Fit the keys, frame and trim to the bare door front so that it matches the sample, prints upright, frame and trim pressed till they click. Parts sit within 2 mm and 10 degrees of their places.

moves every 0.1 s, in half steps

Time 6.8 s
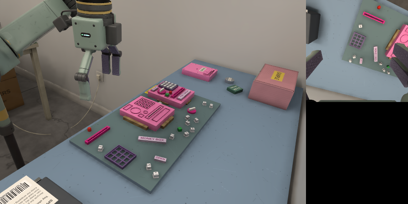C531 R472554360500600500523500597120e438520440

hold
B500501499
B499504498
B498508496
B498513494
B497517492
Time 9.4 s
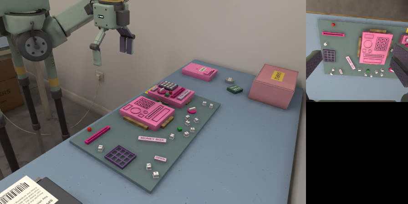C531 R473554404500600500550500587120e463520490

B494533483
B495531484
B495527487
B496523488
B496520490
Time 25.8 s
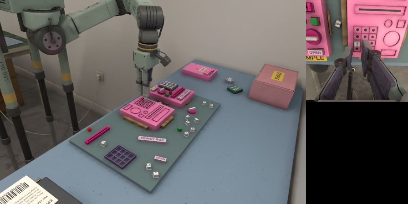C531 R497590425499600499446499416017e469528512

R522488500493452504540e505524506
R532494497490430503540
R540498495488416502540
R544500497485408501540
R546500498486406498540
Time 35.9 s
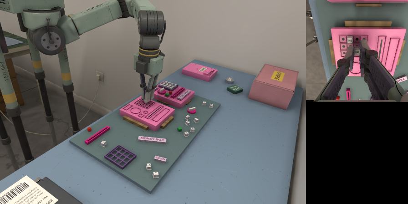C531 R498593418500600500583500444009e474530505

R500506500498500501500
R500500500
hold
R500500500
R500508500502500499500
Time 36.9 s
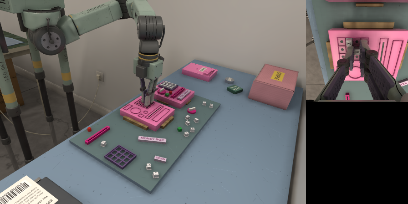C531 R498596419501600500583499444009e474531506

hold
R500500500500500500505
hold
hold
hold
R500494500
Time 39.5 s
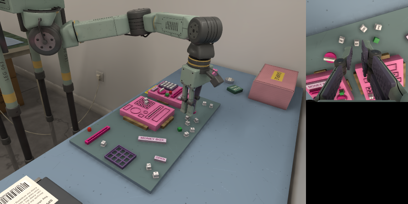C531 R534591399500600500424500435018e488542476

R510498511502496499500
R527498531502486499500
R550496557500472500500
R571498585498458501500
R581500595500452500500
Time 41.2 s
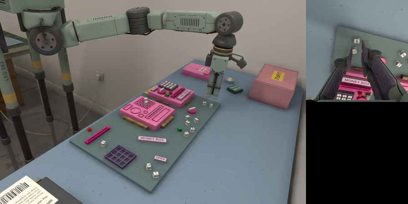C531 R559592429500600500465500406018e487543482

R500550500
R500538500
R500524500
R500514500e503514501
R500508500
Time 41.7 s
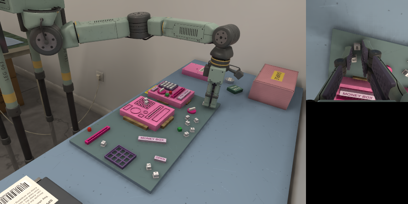C531 R560601429500600500465500406018e488548483

hold
hold
R499500498500500500491
hold
hold
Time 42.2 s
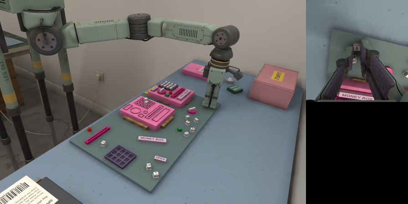C531 R559602429500600500465500406012e488548484

hold
hold
R500500500500500500496
hold
hold
R500484500
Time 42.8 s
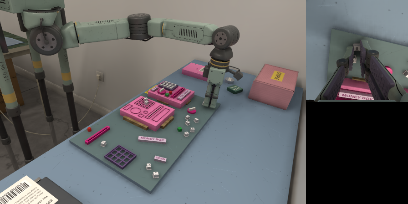C531 R559602429500600500465500406011e488548484

R497468499
R480448497504502498500
R457444495505504497500
R427452491510508497500
R404474489512510498500
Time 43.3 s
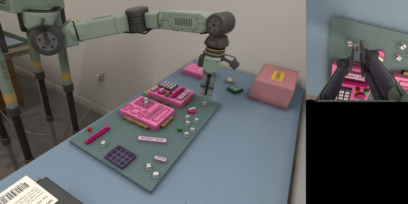C531 R553591428502600503463503407011e485541488

R393490486512510496500
R386498485512510496500
R386500485512512496500
R384500486513512495500
R382500485513512495500
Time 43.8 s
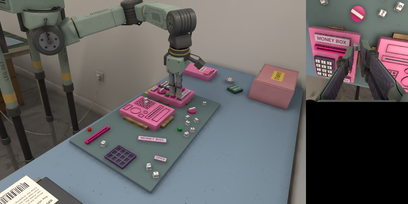C531 R522589424509599514453517413011e480535498

R386500485513510495500e494482501
R390502483513510495500
R403502487512508496500
R423508491508508498500
R449514493504506500500
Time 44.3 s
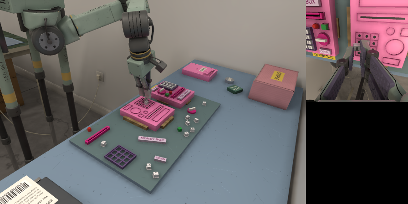C531 R496590421516596523447528420011e478530497

R472522494503502501500
R490522498
R499514498
hold
hold
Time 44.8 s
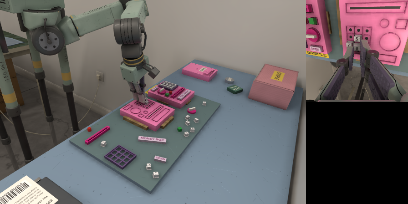C531 R493593420516596524447529421011e479531495

hold
R500506500
R501512502501500502500
R500512500
hold
hold
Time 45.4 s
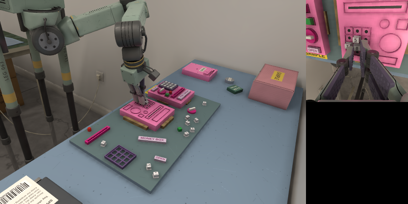C531 R493595420515596525446529421011e480532495

hold
R500500500500500500510
R500500500500500500507
hold
hold
R500492500
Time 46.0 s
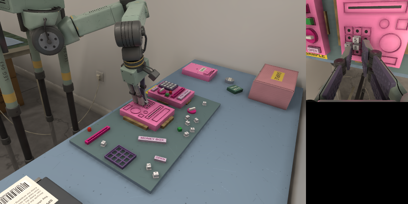C531 R493595420515596525446529421018e480532495

R500478500
R512468496498502501500
R531470486495506503500
R557480470490510507500
R581492456485514510500
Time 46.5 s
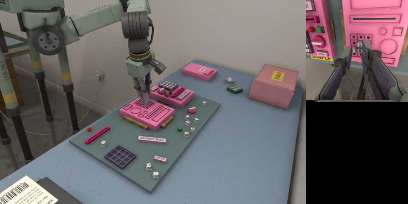C531 R499589417514597521443525422018e480531494

R597500449484518513500
R605502447484520513500
R609500445482522514500
R601502447483520511500
R582506457487516509500
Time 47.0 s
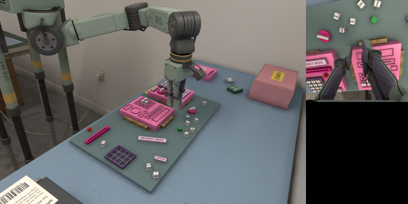C531 R525589404503600505428506431018e486539482

R560514468490512507500
R537514481495508503500
R518510491
hold
R500500500499500498500
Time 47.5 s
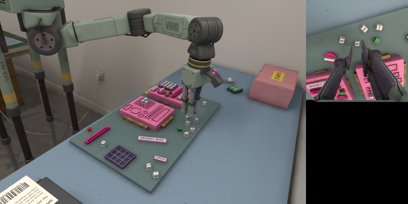C531 R534591399500600501424500435018e488542476

hold
R500512500
R498534501500502500500
R498546501
R500542500
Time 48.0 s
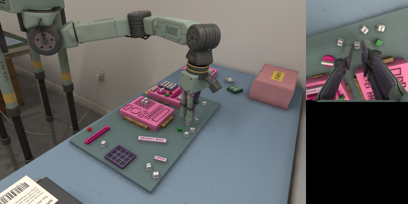C531 R534597399500600500423500436018e489545477

R500528500
R500518500
R500512500
R500508500
hold
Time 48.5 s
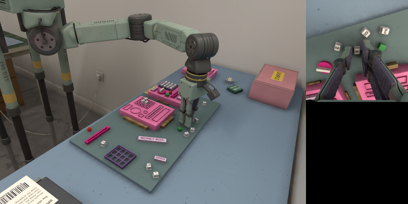C531 R534602399500600500423500436018e489547477

hold
R500500500500500500489
hold
hold
hold
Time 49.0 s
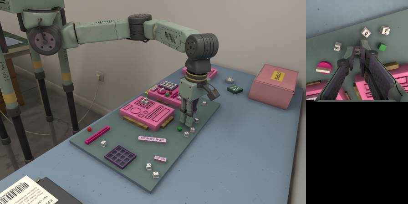C531 R534602399500600500423500436010e489547477

hold
hold
R500500500500500500497
R500500500500500500497
R500500500500500500497
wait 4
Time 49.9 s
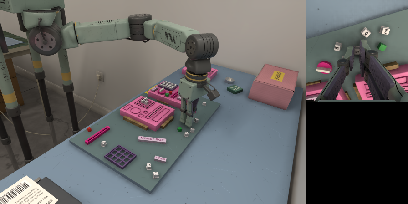C531 R534602399500600500423500436009e489547477

R500484500
R498468501500498500500
R488450504500484500500
R476444510500464500500e491474518
R459452517500442500500e489478531
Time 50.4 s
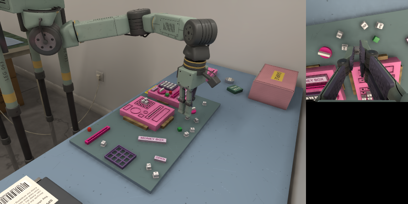C531 R530591401500600500436500423009e488543479

R447474523500426500500
R440490527501414502500
R436496529501410502500
R433500528500406500500
R435500527498408501500
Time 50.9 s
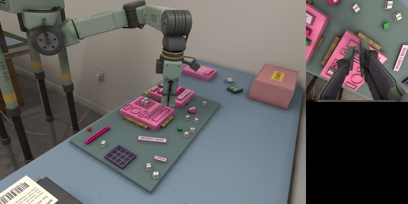C531 R514589407501600500508500400009e483537491

R435500527499406503500
R436500529499406503500
R439500525501414502500
R445502524501422502500e477478530
R457508518501440502500
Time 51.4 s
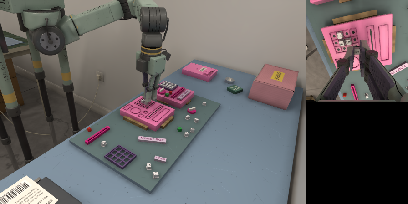C531 R499590414501600500574500433009e476530501

R471514513498458501500
R487520505500478500500
R496520502
R500514500
hold
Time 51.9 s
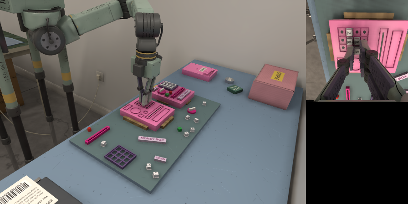C531 R496594415500600500583500444009e475530503

hold
hold
R499500498501500502500
hold
R500508500503500501500
R500512500
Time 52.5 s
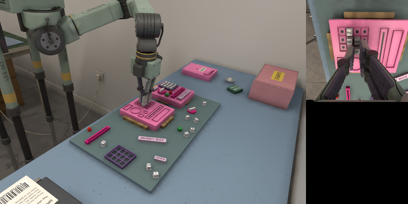C531 R496594415500600501583501444009e476530502

R500512500
hold
R500504500
hold
hold
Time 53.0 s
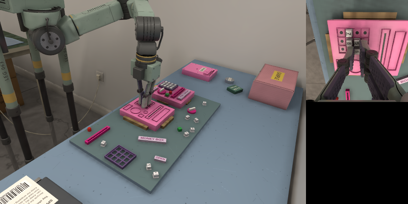C531 R496596415500600502583501444009e476531502

hold
R500498500500500500505
hold
hold
hold
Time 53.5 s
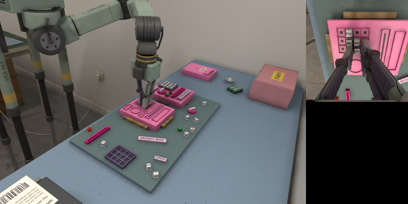C531 R496596415500600502583501444015e476531502

R500496500
R500486500
R506478499500510500505
R519474497500526500500
R533480494500546500500
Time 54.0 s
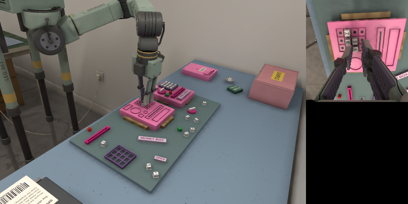C531 R497592415500600502580501440018e476530501

R547490491498564501500
R558498490498580501500
R564502489499588498500
R564502489499592498500
R566500488499594498500
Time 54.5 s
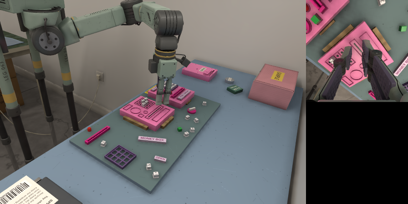C531 R510590413500600501528501404020e481536496

R566500488500594500500
R566500488500592500500
R564500489500590500500
R558500490499582498500
R547502491499570498500
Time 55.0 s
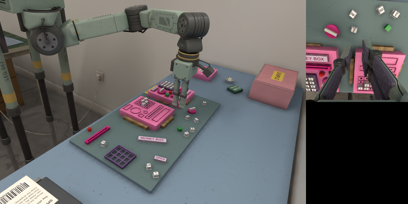C531 R529590409499600500443500418020e485541487

R535504493499552498500
R522502495500532500500
hold
hold
R500500500499500498500
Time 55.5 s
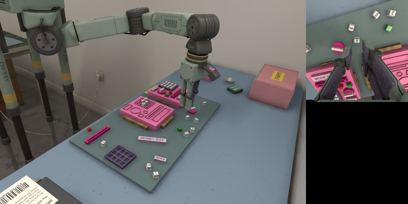C531 R534591408499600500424499435020e487543484

hold
hold
R500524500
R500544500500502500500
R500548500
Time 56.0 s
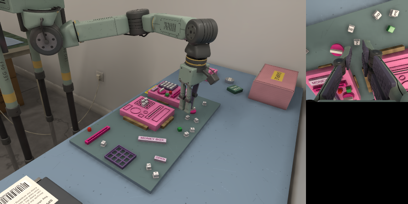C531 R534595408500600500424500435020e487545485

R500536500
R498524501
R498516501
R500508500
Re502510499
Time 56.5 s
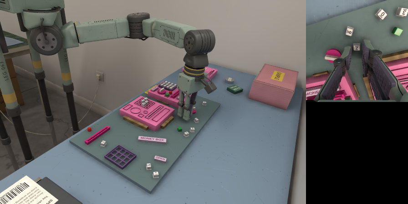C531 R534601408500600500424500436020e487548486

hold
R500500500
hold
R500502500500500500489
hold
R500500500
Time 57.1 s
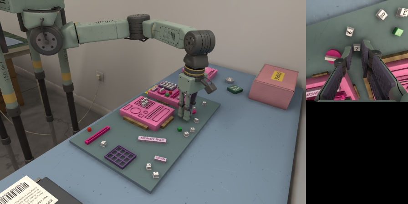C531 R534602408500600500424500436015e487549486

hold
hold
hold
R500500500500500500496
hold
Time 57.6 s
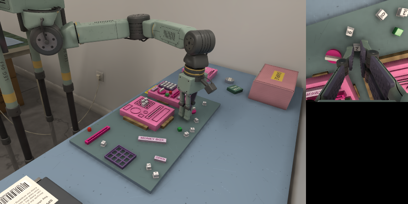C531 R534602408500600500424500436011e487549486

hold
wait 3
R500490500
R500480500
R500468500
R498460501502504499500
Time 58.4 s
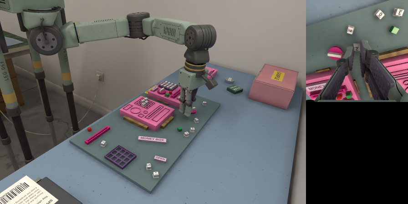C531 R534597409500600500423500436011e487547485

R494452501500520500500
R486452503500540500500
R474468507500564500500
R466488509500584500500
R463500508501596502500
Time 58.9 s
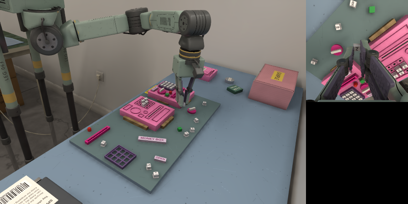C531 R528589410501600500402500482011e486543488

R463502508501602502500
R462500509500606500500e490488523
R460500510500608500500e487484527
R460500510501604502500e491500523
R460500510501606502500
